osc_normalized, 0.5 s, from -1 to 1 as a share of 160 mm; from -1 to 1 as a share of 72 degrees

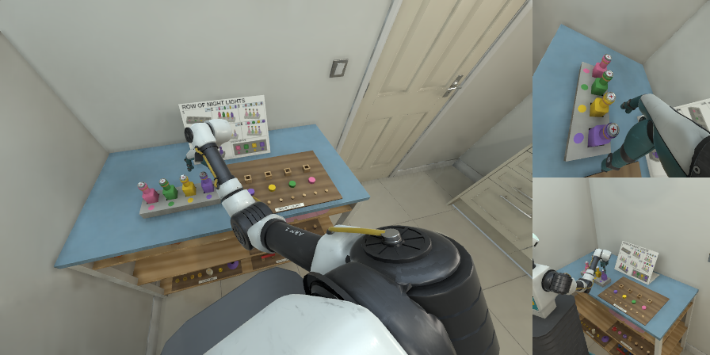R 615 -81 152, 0 0 -100, 74 68 0, 96, tips 16 -10 124, 22 103 125, 6 101 126, -10 40 66, -21 39 59. Base. Head -32 49. Camera 60 -43 680, 56 -34 -76, -52 -85 0

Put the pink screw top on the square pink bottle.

[-0.009, -0.026, 0.062, 0.000, 0.000, 0.000, -0.60, 0.000, 0.089, 0.006, 0.004, -0.082, 0.009, 0.005, -0.057, 0.003, 0.000, 0.000, 0.000, 0.000, 0.000, 0.000, 0.000, 0.000, 0.000, 0.000, 0.000]
